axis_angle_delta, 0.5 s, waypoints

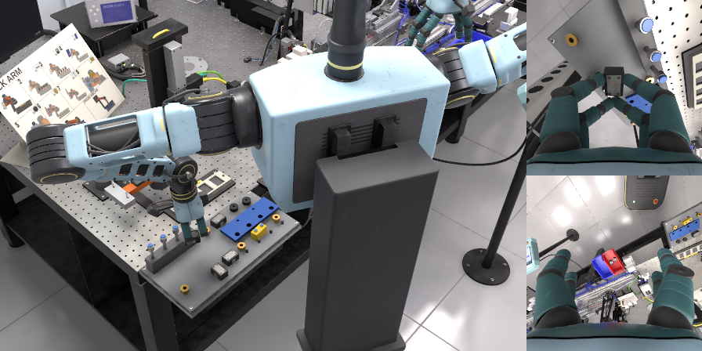R 289 -347 496, 0 0 -100, 0 100 0, 112, tips 19 -66 131, 19 66 131, -19 66 131, -19 -66 131. L 235 262 114, 1 -10 -100, 100 -2 1, 20, tips 19 17 130, 19 -18 131, -19 -6 126, -19 6 126. Base. Camera -758 396 1180, 71 -22 -67, -30 -95 0

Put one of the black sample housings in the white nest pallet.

right position: 0.1 0.0 0.0; rotation: 0.34 0.94 -0.02 0.1
left position: 11.0 -0.3 1.7; rotation: 0.04 0.02 -1.00 28.4; gripper: 0.5; thumb: 0.0 -1.7 -0.7; index: 0.0 2.6 -1.2; middle: 0.0 1.2 -0.6; ring: 0.0 -1.1 -0.6
base: 0.0 0.0 0.0
